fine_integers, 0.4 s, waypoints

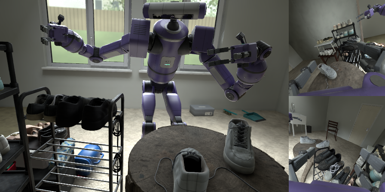R 353 -557 1005, 85 50 -20, 51 -86 4, 128. L 520 125 955, 31 -94 -16, -95 -30 -13, 128. Camera 1234 -254 986, -96 9 -27, 8 100 5
35320,-55657,100459,-21295,-6215,-17603,12799,51951,12516,95526,15252,-12562,14316,12799

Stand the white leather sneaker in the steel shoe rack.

35306,-55657,100473,-21296,-6215,-17611,12796,54075,18486,82234,19330,-9188,15292,12800
